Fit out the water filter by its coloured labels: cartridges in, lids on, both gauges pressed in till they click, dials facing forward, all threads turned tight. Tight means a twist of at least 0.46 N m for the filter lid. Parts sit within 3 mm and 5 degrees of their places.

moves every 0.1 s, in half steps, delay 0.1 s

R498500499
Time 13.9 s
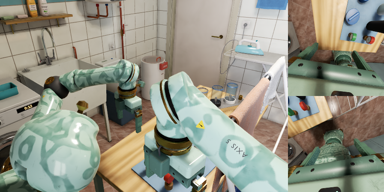C528 R515596322499600500563501423110e555569267 L488622416500600500563500423110e419587429

B500501500
L498498499 B500505498
B499511496
R497498501 B498517495
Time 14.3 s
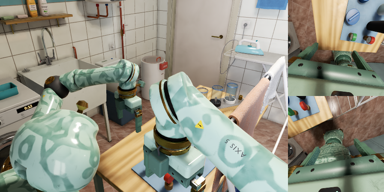C528 R515596322499600500563501422110e554569268 L487622417500600500563500422110e419587430

B498522494
B498527492
L500500500 B498531490
B497535488
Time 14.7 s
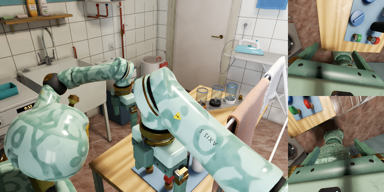C528 R508596328499600500561501421110e547569272 L483622423500600500561500421110e415587437

B497540487
B497544486
B497548485
B496552484
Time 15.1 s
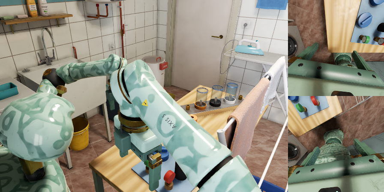C528 R497596338499600500558501419110e534569280 L475622434500600500558500419110e409587450

B496554483
B496556482
B496558482
B496560481
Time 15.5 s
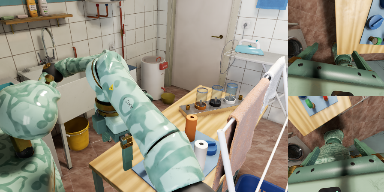C528 R483596352499600500554501416110e517569292 L466622449500600500554500416110e401587468

B496560481
B495560481
B495561481
B496560481
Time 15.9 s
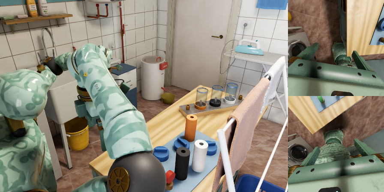C528 R468596369499600500549501413110e499569307 L457622467500600500549500413110e393587489

B496559481
B496557482
B496556482
B496553483
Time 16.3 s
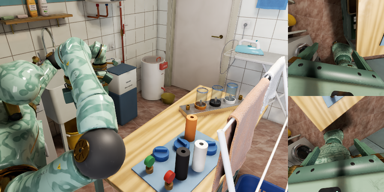C528 R455596386499600500544501410110e482569322 L450622484500600500543500410110e386587511

B496550484
B497547485
B497543487
B497539488
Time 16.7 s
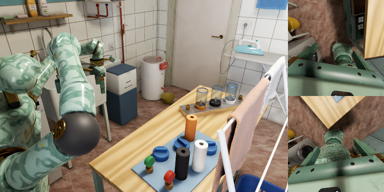C528 R445596399499600500540501408110e468569336 L444622498500600500540500408110e382587529

B497534489
B498530490
B498525492
B498520494
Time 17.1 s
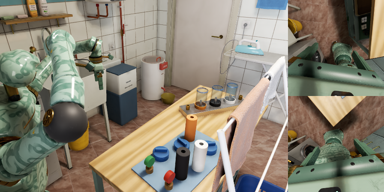C528 R438596410499600500537501407110e459569346 L441622508500600500536500407110e379587542

B499515495
B499510497
B500505499
hold
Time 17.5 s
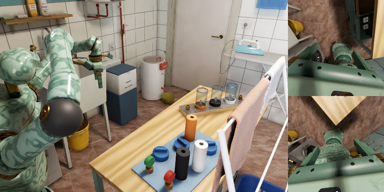C528 R435596415499600500535501406110e454569351 L439622514500600500535500406110e378587548

hold
hold
hold
hold
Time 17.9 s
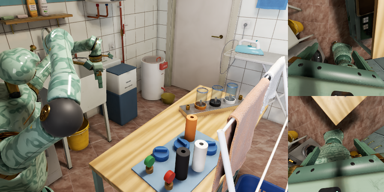C528 R435596415499600500535501406110e454569351 L439622514500600500535500406110e378587548

hold
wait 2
B501502499
B503503498
B504505497
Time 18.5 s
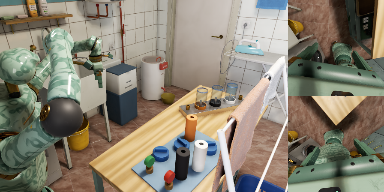C528 R435596415499600500535501406110e454569351 L439622514500600500535500406110e378587548

B505506497
B506507496
B507508495
B508510494
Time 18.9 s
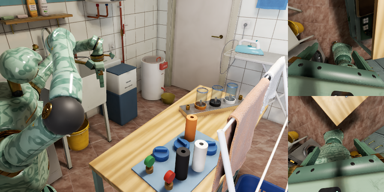C528 R436596418499600500534501406110e455569353 L441622516500600500534500406110e381587551

B509512493
B510513493
B511514492
B512515491
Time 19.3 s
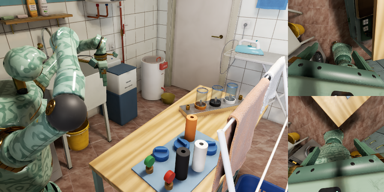C528 R438596421499600500532501405110e456569357 L445622519500600500532500405110e386587557

B513516490
B514517490
B515518489
B516520489
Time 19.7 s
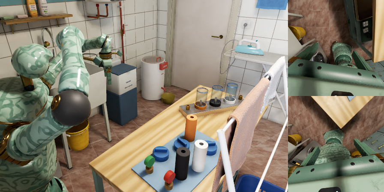C528 R441596428499600500529501404110e457569363 L451622526500600500529500404110e393587564

B517521488
B518522487
B518523487
B519524486
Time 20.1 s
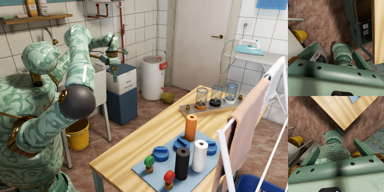C528 R445596435499600500526501404110e459569370 L458622532500600500526500403110e402587573

B520524485
B521525485
B522527485
B523528484
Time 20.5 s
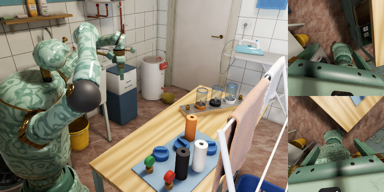C528 R451596444499600501522501402110e461569378 L469622541500600500521500402110e413587584

B523528483
B523528483
B524529483
B524530483
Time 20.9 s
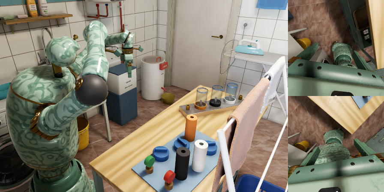C528 R457596453499600501517501401110e464569387 L479622549500600500517500401110e427587595

B525531482
B525531482
B526531481
B526531481
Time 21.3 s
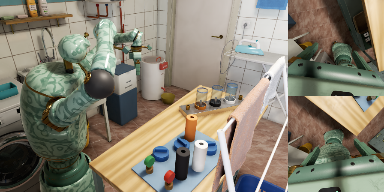C528 R464596463500600501512501401110e468569397 L492622558500600500512500401110e443587607

B526532481
B527532481
B527532481
B527533481
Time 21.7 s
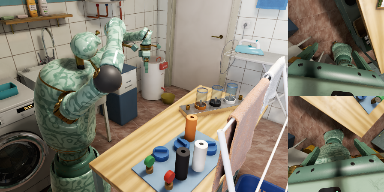C528 R474596475500600501505501400110e473569407 L507622567500600500505500400110e460587618

B526533481
B526532481
B527532481
B527532481
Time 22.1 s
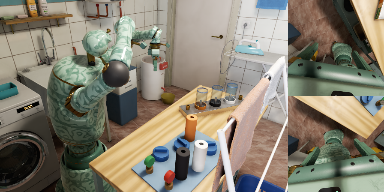C528 R483596485500600501499501400110e479569418 L522622575500600500499500400110e478587629

B526532482
B526532482
B526532481
B526531481
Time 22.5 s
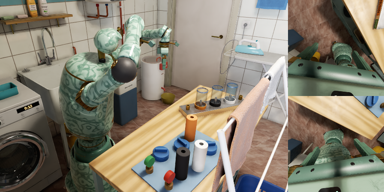C528 R494596494500600501494501400110e485569427 L538622582500600500494500400110e496587638

B525531482
B525531482
B525530482
B524529483
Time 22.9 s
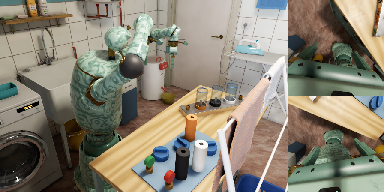C528 R504596502500600501488501401110e491569436 L553622588500600500488500401110e515587646

B524529483
B523528484
B522527484
B521526484
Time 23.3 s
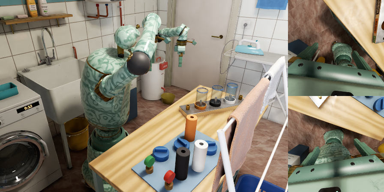C528 R513596509500600501483501401110e498569444 L565622592500600500483500401110e532587653

B521526485
B521525486
B520524486
B519523486
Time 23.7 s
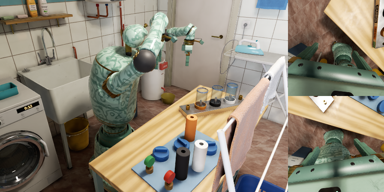C528 R523596516500600501478501402110e504569451 L580622596500600500478500402110e548587658

B518522487
B517521488
B516520488
B515519489
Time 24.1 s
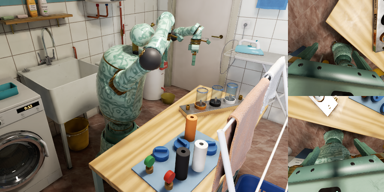C528 R531596521500600501474501403110e510569457 L591622598500600500474500403110e562587662

B514518490
B513517490
B512515491
B512514492
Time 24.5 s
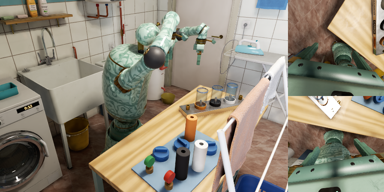C528 R538596524500600501471501404110e514569461 L600622600500600500471500404110e573587664

B511513492
B509511493
B508510494
B507509495
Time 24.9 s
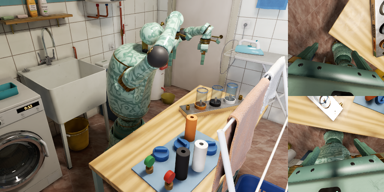C528 R543596527500600501469501405110e517569464 L607622601500600500469500405110e581587666

B506508496
B505506497
B504505497
B503503497
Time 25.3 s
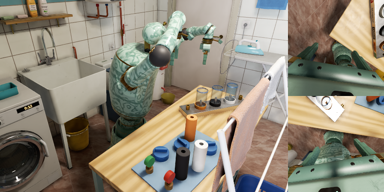C528 R546596528500600501468501405110e520569466 L611622602500600500468500405110e586587667

B502502498
hold
hold
hold
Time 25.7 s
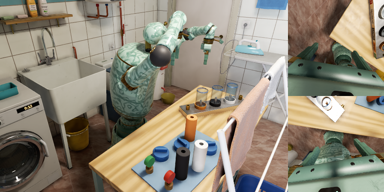C528 R546596529500600501467501406110e520569467 L612622601500600500467500406110e588587667

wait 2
R497498501 L497498501
R497488501e495488502 L497486501e490480502
R495472502e487472505 L497470501e481454502
R492458503499500497500e481458507 L495456502499500497500e476440499
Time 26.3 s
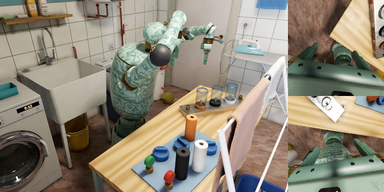C528 R546596529500600501467501406110e520568467 L612622602500600500467500406110e587585667

R495448502e480452510 L495448502e477438498
R499450502e480452508 L497450501e480442495
R500460500e484456506 L500458500e485450495
R500460500e486458506 L500460500e487452496
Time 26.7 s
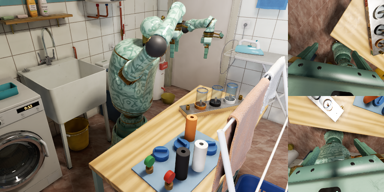C528 R545584529501600500467501406110e515558469 L611610602501600500467500406110e582572667

R500462500e487460505 L498462499e488454497
R500460500e487458505 L500462500e489454495
R501458498e486456506 L502458501500500500500e487450494
R503462499e488458506 L500462500e488452492
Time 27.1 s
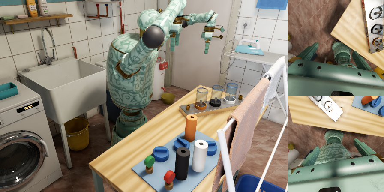C528 R545576529501600500467501406110e512548470 L612602602501600500467500406110e579562665

R503474499502500501500e492466503 L501476498500500500500e493462497
R503490499501500503500 L503492499e497480496
hold
hold
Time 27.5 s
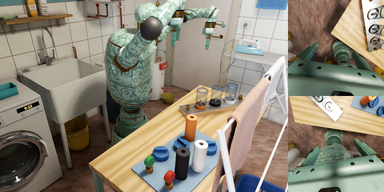C528 R546570529500600501467501406110e510541471 L612596601500600500467500406110e577553664

L498496499500500500500
L497496501
R497500496
R497512474500510500500
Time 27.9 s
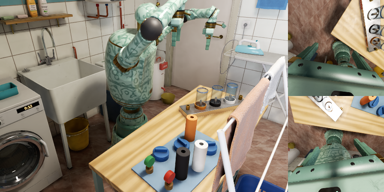C528 R546570529499600501467501406110e511541471 L612597601500600500467500406110e577554664

R497524447500522500495
R493534421500530500500
R491540407500534500497
R491544403498536499500
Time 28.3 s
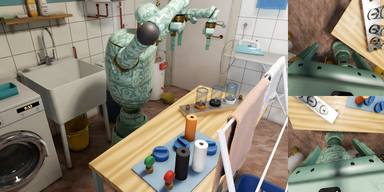C528 R546575518500600501454501411105e505546463 L612597602500600500467500406110e577554664

R494544402498538499497
R494544402498538499500
R492544401500538500497
R492542401500538500500
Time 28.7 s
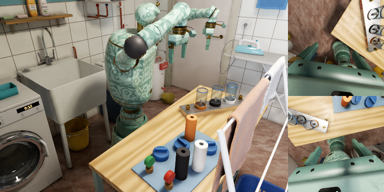C528 R545586496500600501431501428099e493556452 L612597602500600500467500406110e577554664

R495544400497540501497
R494544402497538501500
R494544402498538499497
R495542400498538499500
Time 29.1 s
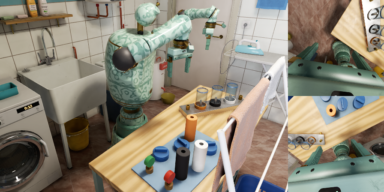C528 R543596474500600501413500450093e482566446 L612597601500600500467500406110e577554664

R493544399498538499496
R494544402498538499500
R495544400498538499497
R495542400497538501500
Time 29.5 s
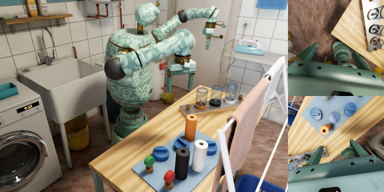C528 R542606452500600501403501478086e474575444 L612597601500600500467500406110e577554664

R495544400497538501497
R496544398498538499500
R495544400498538499497
R495544400498538499500
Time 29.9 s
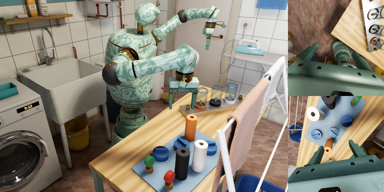C528 R541616431500600501400500506080e472580443 L612597601500600500467500406110e577554664

R498542399498538499497
R498544399498538499500
R496544403498538499500
R496536425496530498500
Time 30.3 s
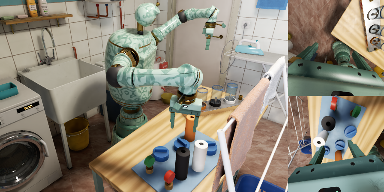C528 R540626409500600501406499534074e477581442 L612597601500600500467500406110e577554664

R498526448496520498500
R500516469498510499500
R501508485498506499497
R501502494498502499497
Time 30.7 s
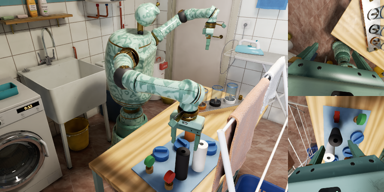C528 R539633396500600501413500549074e483583443 L612597601500600500467500406110e577554664

hold
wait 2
R500498500
hold
hold
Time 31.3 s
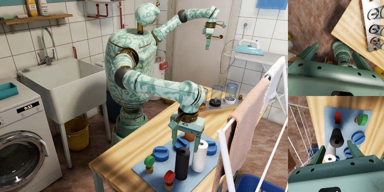C528 R539633395501600500413500550071e484583443 L612597601500600500467500406110e577554664

hold
hold
R499498502
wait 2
R497514501
R495530502
R495534502
R496530500499500502500
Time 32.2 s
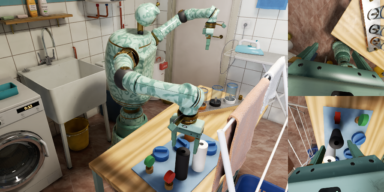C528 R539637396501600500414500550071e483584442 L612597601500600500467500406110e577554664

R497518501
hold
hold
R498498499501500498471
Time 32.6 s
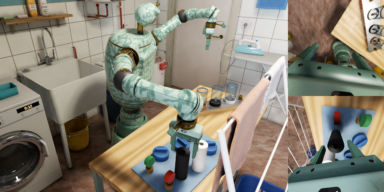C528 R538641396500600500414500550071e483586442 L612597601500600500467500406110e577554664

hold
hold
hold
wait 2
R499470502
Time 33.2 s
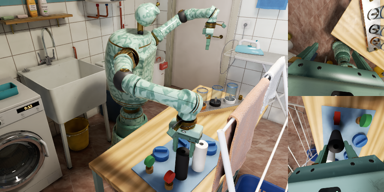C528 R538641396500600500414500550051e483586442 L612597601500600500467500406110e577554664

R500440504
R506414512
R509398518e512454508
R513394524499500502500e514448511
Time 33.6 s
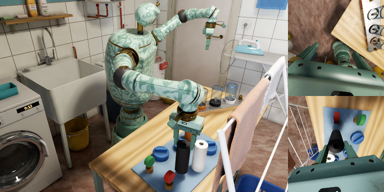C528 R539630397500600500414500550051e483582443 L612597601500600500467500406110e577554664

R516396532
R525408545
R535420561
R543446576
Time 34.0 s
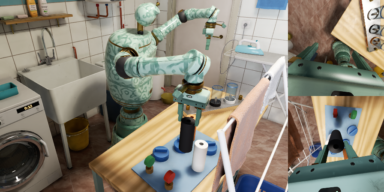C528 R543608404500600500414500550051e486571445 L612597601500600500467500406110e577553664

R551472589
R552488594
R552494594
R554496595
